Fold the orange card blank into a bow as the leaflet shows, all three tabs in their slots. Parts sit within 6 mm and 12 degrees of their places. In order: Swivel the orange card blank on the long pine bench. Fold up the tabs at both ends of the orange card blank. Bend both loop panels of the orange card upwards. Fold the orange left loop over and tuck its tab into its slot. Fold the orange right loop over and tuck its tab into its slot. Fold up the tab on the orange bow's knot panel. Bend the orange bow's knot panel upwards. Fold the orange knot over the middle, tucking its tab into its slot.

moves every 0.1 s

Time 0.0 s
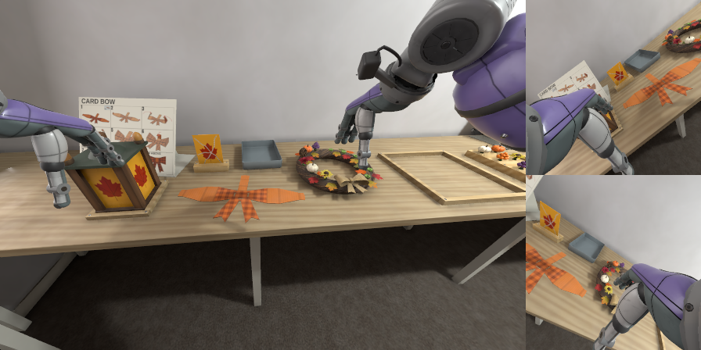C534 R547540336500600500499500600096t515488623i521606624m504606625r487607622e604527275 L426542312500600500501500400096t515512623i521394624m504394625r487393622e379535245

hold
B501498504
B504494513
B507487526
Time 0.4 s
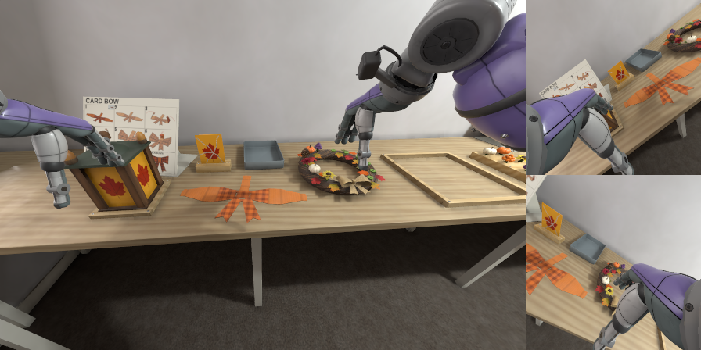C534 R547540336500600500499500600096t515488623i521606624m504606625r487607622e604527274 L426542312500600500501500400096t515512623i521394624m504394625r487393622e379535246

B512480540
B515474551
B519470562
B521467569
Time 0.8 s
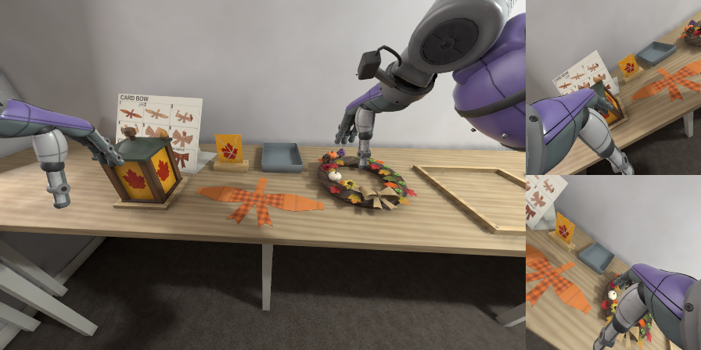C534 R547540336500600500499500600096t515488623i521606624m504606625r487607622e604527272 L426542312500600500501500400096t515512623i521394624m504394625r487393622e378535247

B522465574
B522464574
B522465571
B521467568
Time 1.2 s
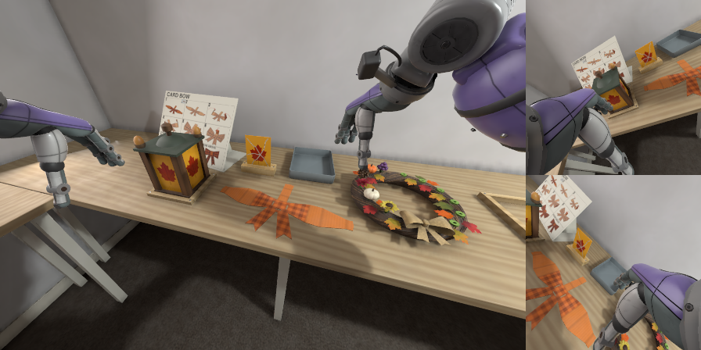C534 R547540336500600500499500600096t515488623i521606624m504606625r487607622e604527272 L426542312500600500501500400096t515512623i521394624m504394625r487393622e378535247

B518471561
B515475552
B512480541
B508486529
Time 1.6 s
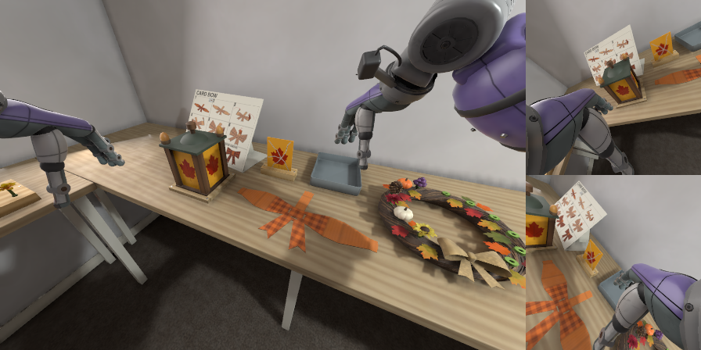C534 R547540336500600500499500600096t515488623i521606624m504606625r487607622e604527274 L426542312500600500501500400096t515512623i521394624m504394625r487393622e378535246

B504493514
hold
hold
hold
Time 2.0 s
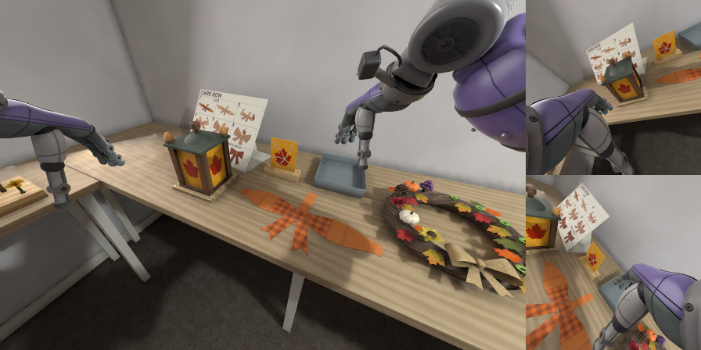C534 R547540336500600500499500600096t515488623i521606624m504606625r487607622e604527275 L426542312500600500501500400096t515512623i521394624m504394625r487393622e379535245

hold
hold
hold
R497501499499500502500
R494504497498501506500
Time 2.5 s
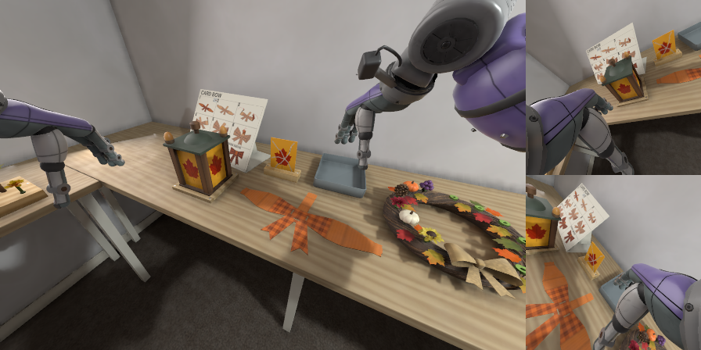C534 R547541336499600499499501600096t515488623i521606624m504606625r487607622e604527275 L426542312500600500501500400096t515512623i521394624m504394625r487393622e379535245

R489506496496502509500e501501499
R486508493494503512500e504499496
R481509491492504516500e505500495
R478510488490505520500e506503494
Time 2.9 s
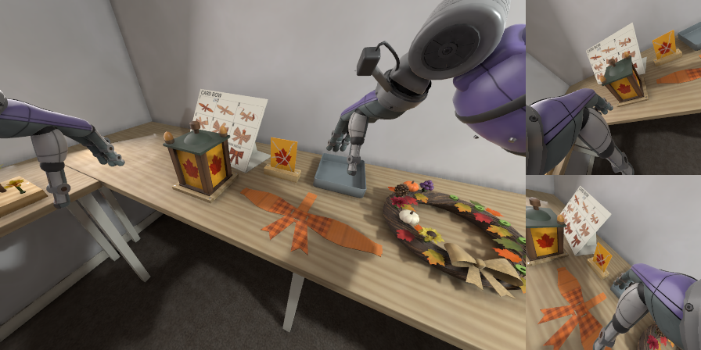C534 R541543333482598492502509600096t515488623i521606624m504606625r487607622e605528274 L426542312500600500501500400096t515512623i521394624m504394625r487393622e379535245

R475509486487507524500e506504494
R472507483483509527500e507504493
R470504482480512529500e506503493
R470499481476515532500e508504491
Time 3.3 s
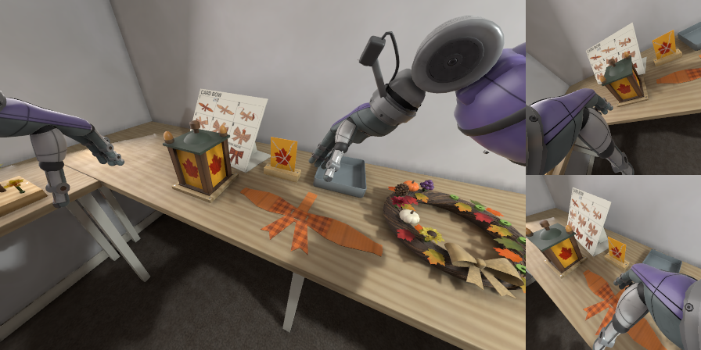C534 R530545326452585478507528596096t515488623i521606624m504606625r487607622e607529272 L426542312500600500501500400096t515512623i521394624m504394625r487393622e379534245

R470495480471517535500e508502490
R471489482467519536500e508503490
R471479486462522537500e507503491
R472472490456524540500e506506492
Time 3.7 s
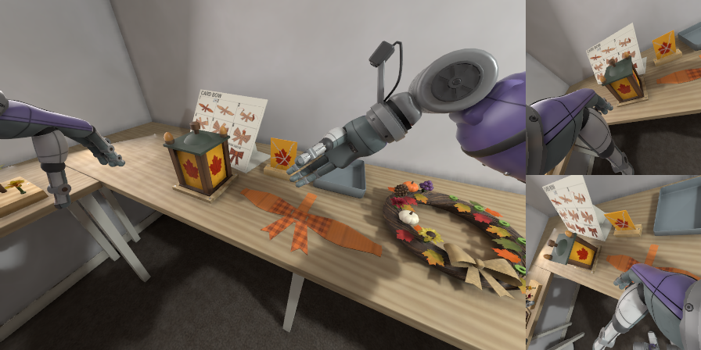C534 R514540318410531470503574567096t515488623i521606624m504606625r487607622e611531268 L426542312500600500501500400096t515512623i521394624m504394625r487393622e379535245

R475465497450524541500e505508494
R480461506445525543500e503508496
R488460515440524543500e502509497
R496464524436523543500e501509498
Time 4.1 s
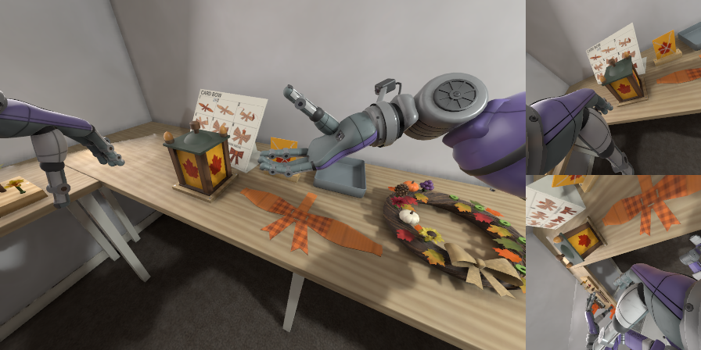C534 R505521321407463508463593503096t515488623i521606624m504606625r487607622e612533266 L426542312500600500501500400096t515512623i521394624m504394625r487393622e379535245

R504472532432521543500e500509499
R511484539429520544500e499509500
R517497542426519544500
R520515542424518544500
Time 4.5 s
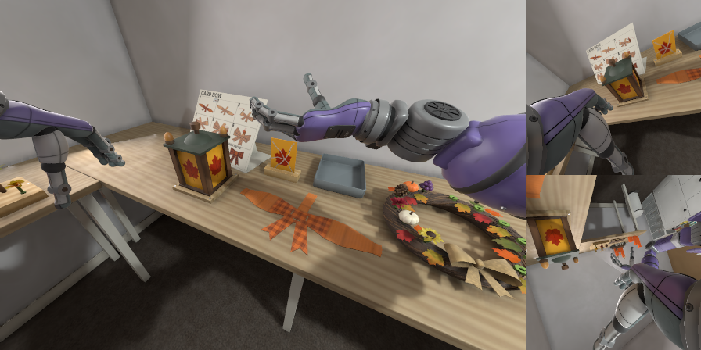C534 R511514338447461575416528455096t515488623i521606624m504606625r487607622e612537266 L426543312500600500501500400096t515512623i521394624m504394625r487393622e379535245

R522531539423519545500
R521544532425520543500
R519550523430520540500
R517549515437522535500e497501504
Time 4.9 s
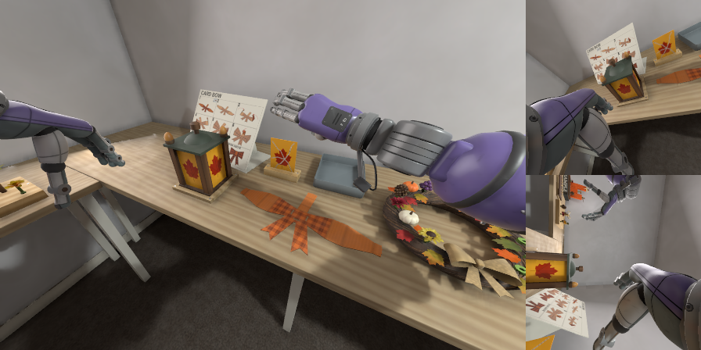C534 R520533353474535590419442499096t515488623i521606624m504606625r487607622e612540266 L426542312500600500501500400096t515512623i521394624m504394625r487393622e379535245

R515540508448523526500e495496507
R514529504456524519500e496489508
R514520500463524513500e494487510
R514514497469523508500e492484511
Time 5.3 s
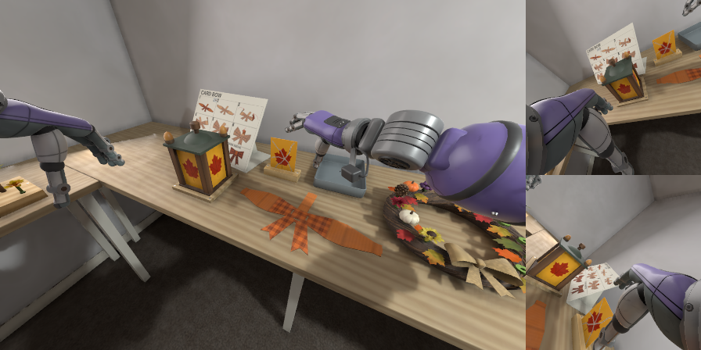C534 R526547354482579558448442563096t515488623i521606624m504606625r487607622e610536269 L426542312500600500501500400096t515512623i521394624m504394625r487393622e379535245

R513510493473521504500e494484509
R513508489476520503500e492482509
R513507486478519501500e494485507
R512505484480517500500e493486507
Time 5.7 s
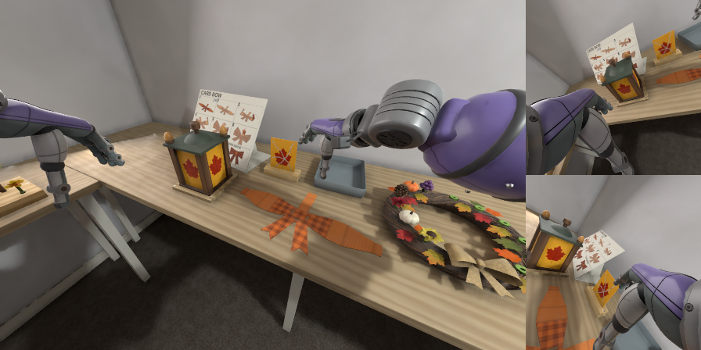C534 R532552349490594532473467591096t515488623i521606624m504606625r487607622e607530272 L426542312500600500501500400096t515512623i521394624m504394625r487393622e379535245

R512504483482516499500e494488506
R511502483485515498500e494486505
R509501485487512498500e495487504
R508500486489510498500
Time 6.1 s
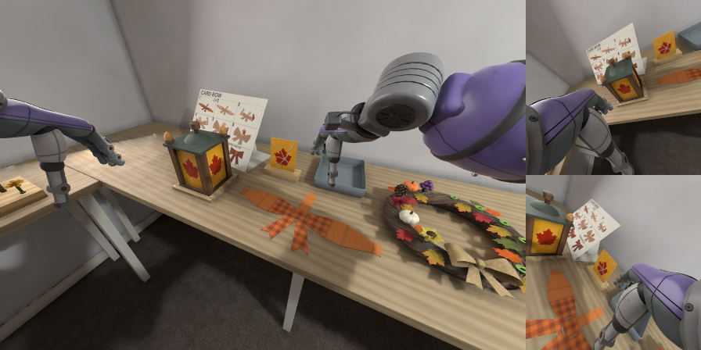C534 R536553342496599513491487599096t515488623i521606624m504606625r487607622e605525274 L426542312500600500501500400096t515512623i521394624m504394625r487393622e379535245

R507500488491509498500
R505499490494507498500
R504499493496505498500
R502499496497502499500
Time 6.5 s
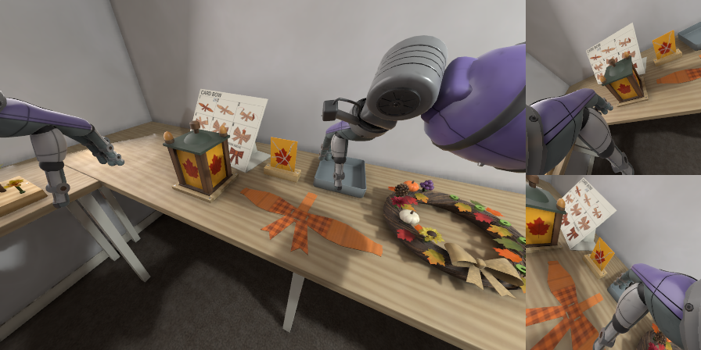C534 R539553336500600502503499600096t515488623i521606624m504606625r487607622e604522275 L426542312500600500501500400096t515512623i521394624m504394625r487393622e379535245

R501500499
hold
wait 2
Lm500502500
Li498500500m500519499r500511501
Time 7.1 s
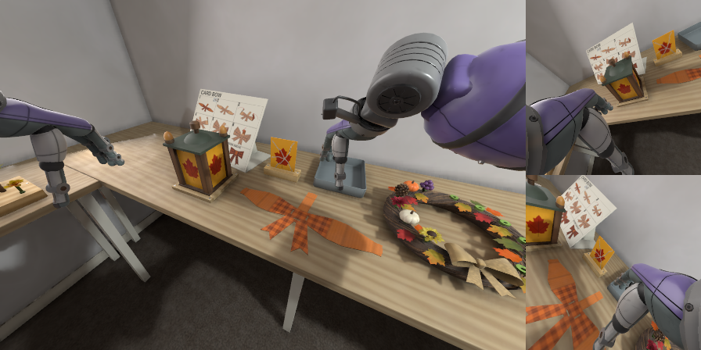C534 R540553336500600500503500600096t515488623i521606624m504606625r487607622e604522275 L426542312500600500501500400096t515512623i521394624m504394625r487393622e379535245

Li496500500m500544485r500542494
Li495500500m501556462r502564467
Lm502542456r503552448
Li498500500m502519468r503525455
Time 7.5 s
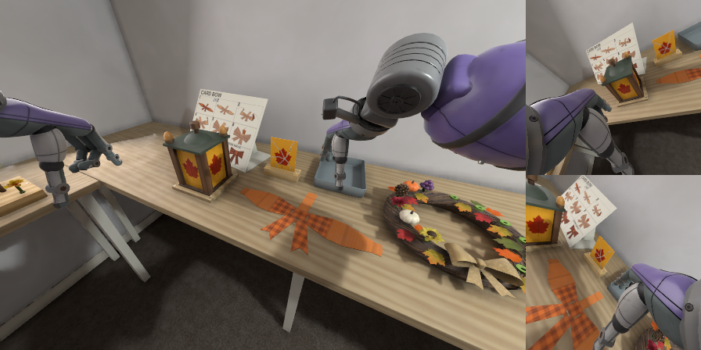C534 R540553336500600500503500600096t515488623i521606624m504606625r487607622e604522275 L426542312500600500501500400074t515512623i516395624m505452592r489456592e379535245

Lr501504475
Lm501501493
Lm500500495r500499496
Rm500498500
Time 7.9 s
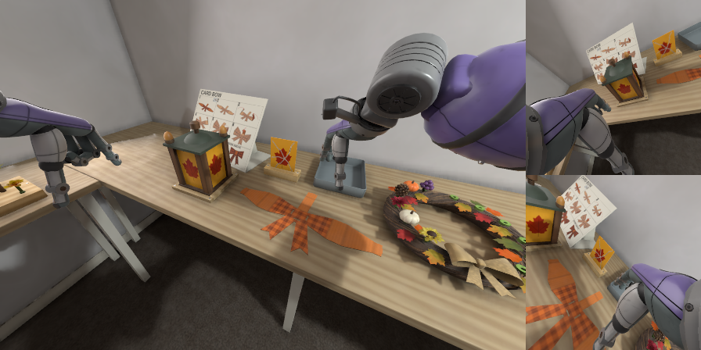C534 R540553336500600500503500600096t515488623i521606624m504606625r487607622e604522275 L426542312500600500501500400072t515512623i516395624m506457576r490460567e379535245

Ri498500500m500481499r500489501
Ri496500500m500456485r500458494
Ri495500500m502444462r502436467
Rm502458456r503448447
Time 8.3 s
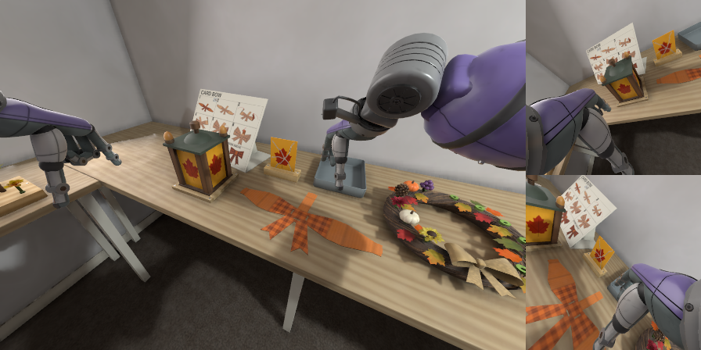C534 R540553336500600500503500600081t515488623i517606624m504562610r488564615e604522275 L426542312500600500501500400072t515512623i516395624m506456574r490459566e379535245

Ri498500500m502481468r502476456
Rr501496478
Rm500498493r500499493
Ri500499500m500500495r500500495
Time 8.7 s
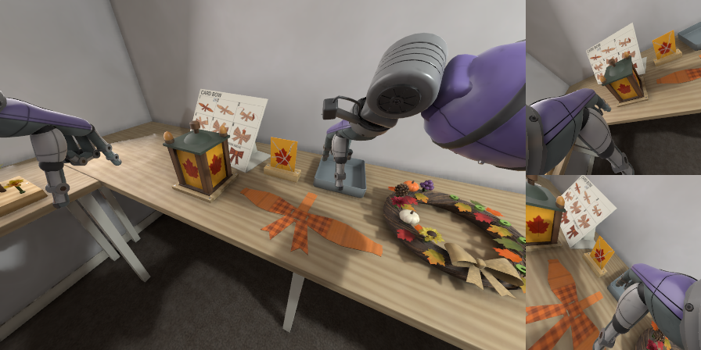C534 R540553336500600500503500600072t515488623i516605624m506544579r490540571e604522275 L426542312500600500501500400072t515512623i516395624m506456574r490459566e379535245

R499503500t500506501i500494501 L508503505500503500500t500495501i500504501
R498508500t500511501i500489501 L521508512500506500500
R498514500t500512501i499491501 L535513521500510500500t500495501i500504501
R498518501500501500500t500506500i500493500 L545517526500513500500t500496501i500505501
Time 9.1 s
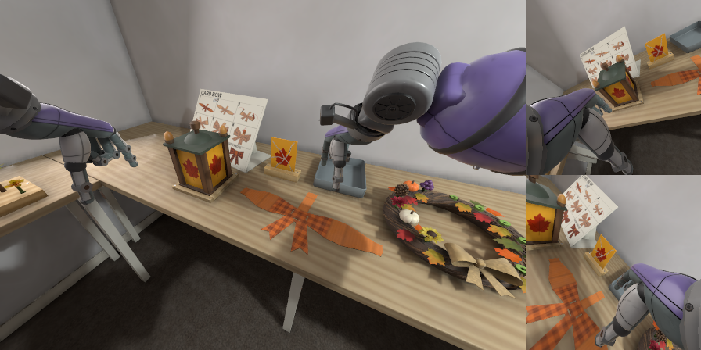C534 R539556336500600500503500600057t515498624i515595625m506544574r490540566e604524275 L434545316500600500493500400065t515507624i516399625m506456574r490459566e382537253

R498520501t500505500i500495500 L547518528500514500500t500490502i500511502m500500498r500500498
R497519500t500510501i500489501m500500499r500500499 L548518528501515500500t500496501i500505501m500500499r500500499
R497519500t500503500i500499500m501500500r501500500 L548518528501515500500t500492501i500507501m500500498r500500498e528511534
R497519500r501500500 L548518528500514500500t500504499i500495499m500500501r500500501e530509532
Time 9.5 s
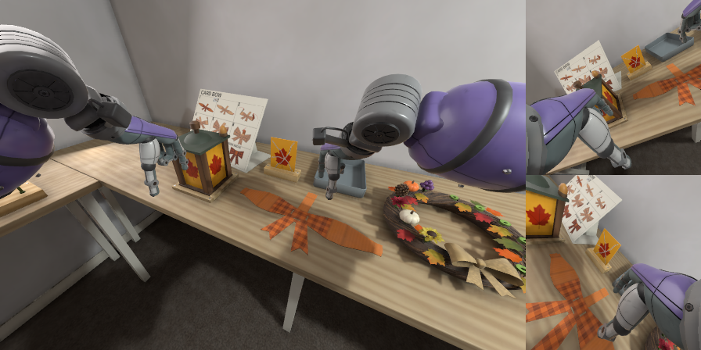C534 R538564336500600500504500600044t515506625i515586626m506544574r490540566e603527276 L453552328500600500472500404054t515501626i516407626m506456573r490459565e393543269

R498520500m500500501r500500501 L548518528500514499500
R498520500501500500500r499500500 L549519528501515499500
R499520500501501500500e500506500 L548519528501515499500m500500501
R498519500 L548519528501515500500
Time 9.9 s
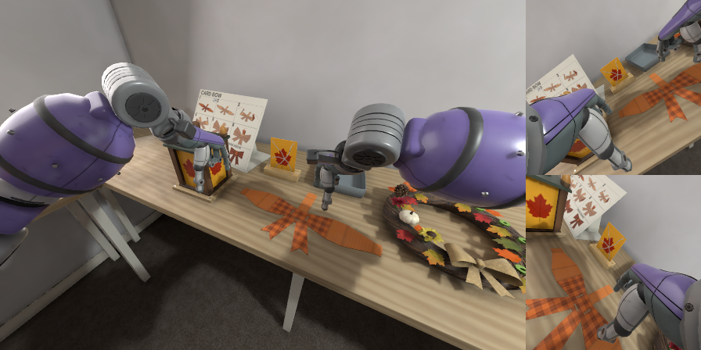C534 R537572336500600501505499600049t515503624i515591625m506544575r490540566e603531276 L473560340500600499453500412060t515504625i516402626m506456574r490459566e407547281

R499519500 L547520528501515500500
R499520500 L547522528501515500500
R500519500 L545524527501514499500
R500519500 L544526526501514499500
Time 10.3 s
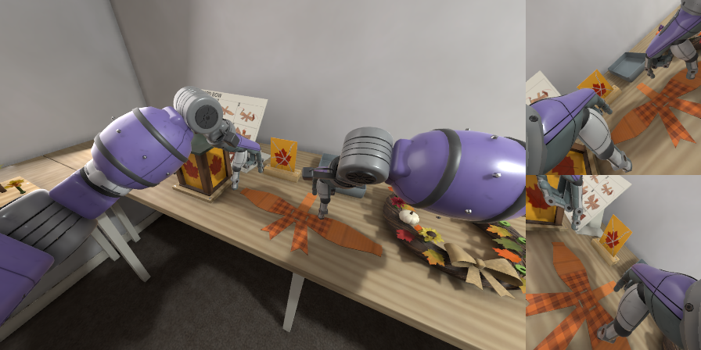C534 R537580336500600501505499600049t515503624i515591625m506544575r490540566e603534276 L492569351500600500435500424061t515505625i516402626m506456574r490459566e423550290

R500518500500501500500 L537532522501512499500
R500518500 L528538517501509499500
R500515500 L516540511501506500500
R500512500 L506534505e505512498
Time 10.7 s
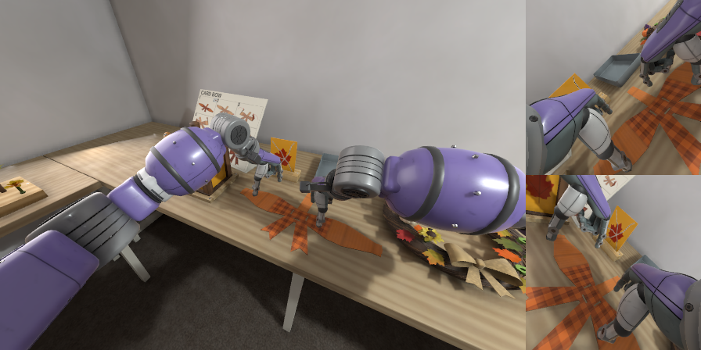C534 R537587336500600501506499600049t515503624i515591625m506544575r490540566e603538276 L504583358500600500425500433061t515505625i516402626m506456574r490459566e435555292

R500508500 L501524501
hold
L499502500
hold
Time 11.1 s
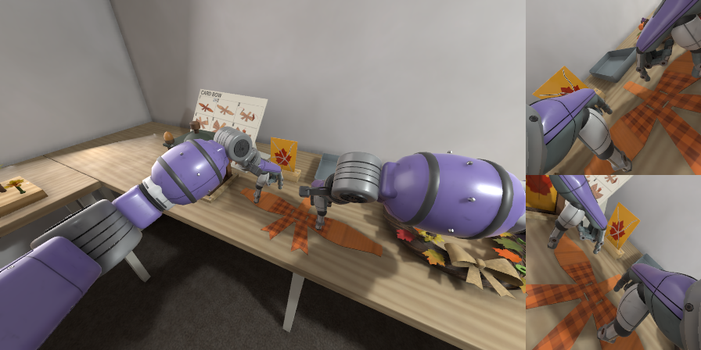C534 R537589336500600501506499600049t515503624i515591625m506544575r490540566e603539276 L505589358500600501425501434061t515505625i516402626m506456574r490459566e435557291

hold
R499508501e499500501 L499508501
R498516501 L498516501
R498517501 L498518501
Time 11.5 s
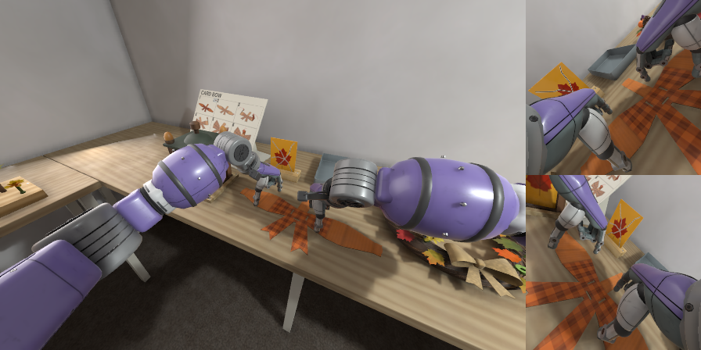C534 R536593336500600501506499600049t515503624i515591625m506544575r490540566e603539276 L504593359500600501425501434061t515505625i516402626m506456574r490459566e435558291

R499513500 L499513500
R500508500 L500508500
R500507500 L500506500
R500504500
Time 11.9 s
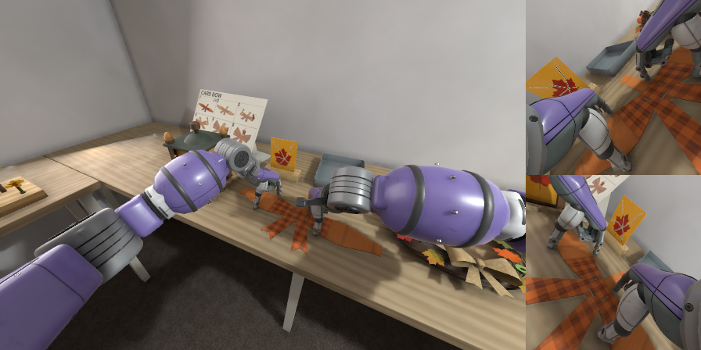C534 R536596337500600502506498600049t515503624i515590625m506544575r490540566e602541277 L504596359500600501425501434061t515505625i516402626m506456574r490459566e435560290

hold
hold
R497503502499495499500 L493502497499495500500
R493503504499490499500i500500501 L485501493500490500500i499500500
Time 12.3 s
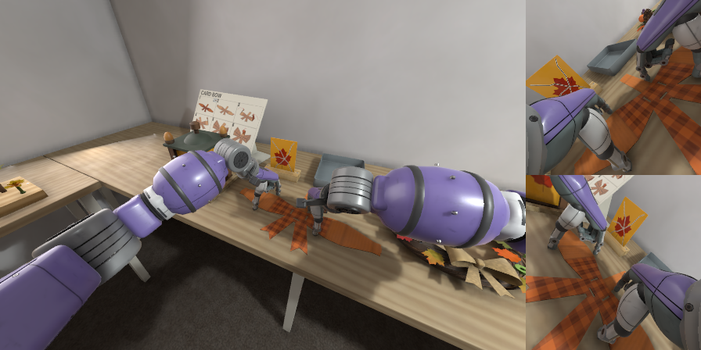C534 R535596337500600502502498600050t515503624i515591625m506544575r490540566e602541276 L502596358500600500428500431061t515505625i516401625m506456574r490459566e434560290

R490503505499488500500t499500500 L481501491500488499500
R490503504499487500500 L482501490500488499500
R490503505499487500500 L483501490500488500500
R490503505499487500500 L483501489500487500500t499500500
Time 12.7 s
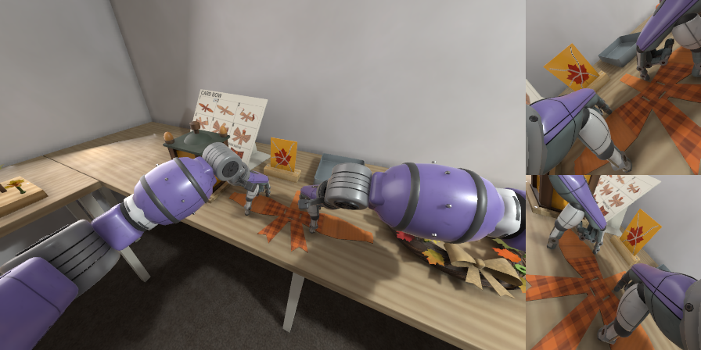C534 R531596339500600502484498599050t515503624i514592626m506544575r490540566e602541277 L495596354500600501441501419061t515505625i515401625m506456574r490459566e426563286

R489503505499488500500i501498500 L484501490500488500500
R489503505499488500500e495496505 L484501490499488500500
R489503505498487500500t501501500i502498500 L485501490500488500500t500500499
R489503505498487500500 L485501490500487500500
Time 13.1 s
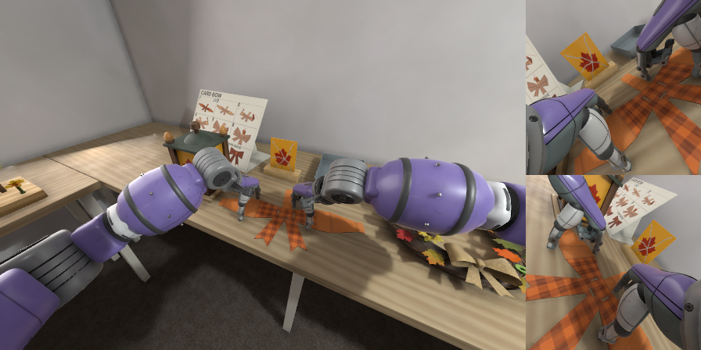C534 R527596341500600502468498595049t515503624i514590625m506544575r490540566e600540278 L489596350501600501456501410060t515504624i515401625m506456574r490459566e421565283

R489503505499487500500 L486501490500488500500
R488503505499487500500 L487501490500488500500i501501500
R488503505499488499500i501500500 L487501489500488500500
R489503505499489499500i501501500 L488501489499489500500i501501500e491500494
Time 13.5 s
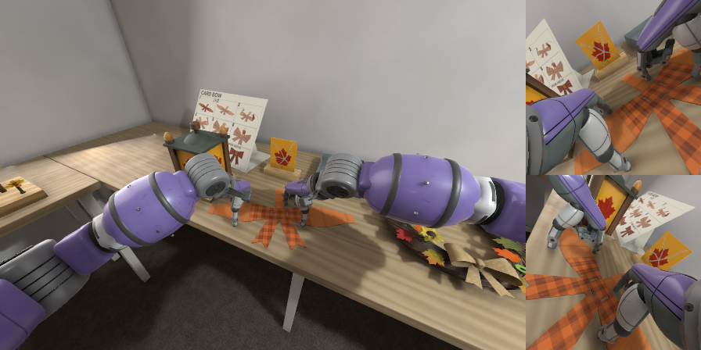C534 R523596344500600502452498588048t515503624i515589625m506544575r490540566e598540280 L484596345501600501472501404060t515504624i515402625m506456574r490459566e417567280

R493503500499492500500 L492501491499493500500
R497503495 L497501492t500501501i500501500
R499503494 L500501494
R500502496t500497500i501501500 L501500497
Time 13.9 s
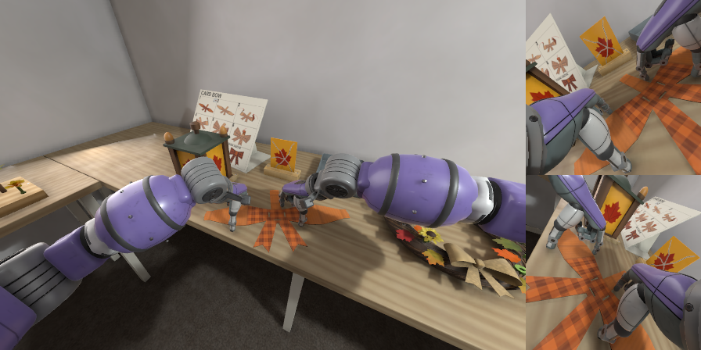C534 R521596343499600502448498585049t515504624i515592625m506544575r490540566e598540281 L482596342501600500476500403061t515505625i515402625m506456574r490459566e415567278

R501497498499501499500 L501495501500502500500t501502500i500498500
R503491499499502499500t500499499i500496497 L503490504500504500500t501498500i500504500
R505487500500498500500t500506494i499489488 L500489504501508500500t500492500i499510498
R508489500500492501500t501513486i500486483 L497492502501512500500t500490498i500513493
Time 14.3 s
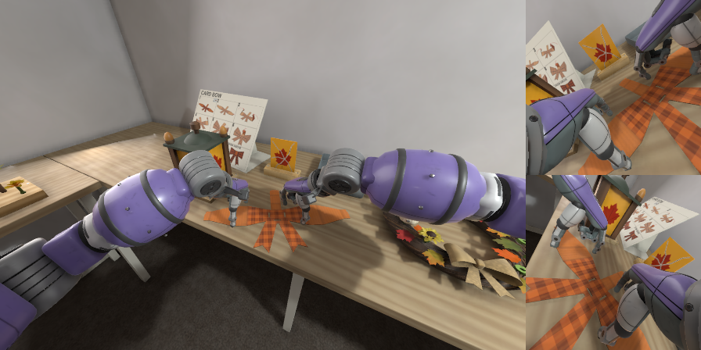C534 R523593342499600501447499585043t515506621i515583618m506544575r490540566e598539280 L482593343500600501469501405053t515501625i515410624m506456574r490459566e415565279

R513491500500487501500t501512484 L493493500501516499500t500490493i500512486
R518493501500485500500t500504491 L492493500500518499500t500489487i501511485
R521496501500484501500t499502496i499501500 L490494501500520499500t501489484i500503492
R522499502500483501500t499504499i500497499m500500499r500500499 L489496501501520499500t500495491i501503495
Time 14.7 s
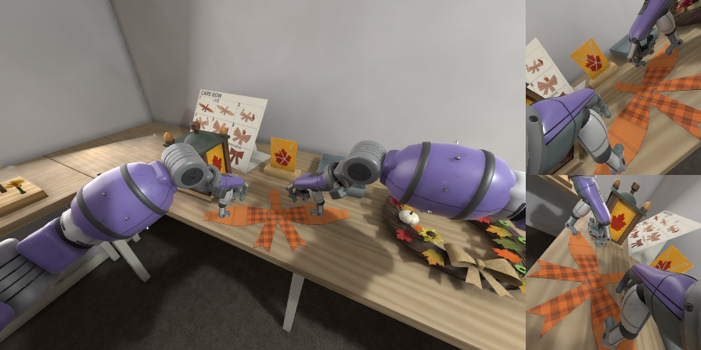C534 R530590342498600501430498572032t516515609i516578609m506544575r490540566e603537276 L479591343502600501445502416033t516486611i516421610m506456574r490459566e410563277

R522501501501483501500t500502498i500500499r501500500 L487498500501520499500t500497495i500499499
R522500502501483501500t500503499i500498499 L486500500501520499500t500492499i501509497m500500498r500500499
R523502501500484501500t501500499i500501500 L486501500500520499500t500498498i500501499m500500499r500501500
R522502502500483500500m500500501e502502498 L486502500500520499500t500494498i501506498r500500499
